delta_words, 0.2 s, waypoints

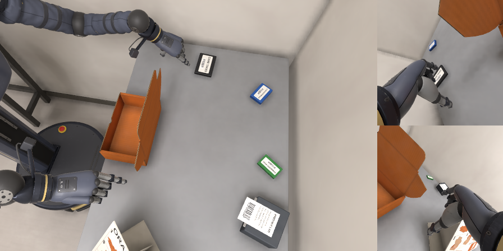R -211 701 139, 31 95 4, 94 -31 12, 72, tips 15 -13 123, 15 106 124, 6 44 74, -10 40 66, -21 39 60. L -33 831 669, 15 95 27, -91 3 41, 67, tips 15 9 124, 15 -102 124, 6 -44 74, -10 -40 66, -21 -39 60. Base. Camera 1732, 2 91 41, 100 -2 0

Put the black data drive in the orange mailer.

R right 0t500500500i500500500m500500499r500500500l499500500 L right 48 down 7 away 13 tipaway 1 ccw 4 open 1t500500500i500500500m500500500r500500500l500500500 B500500500
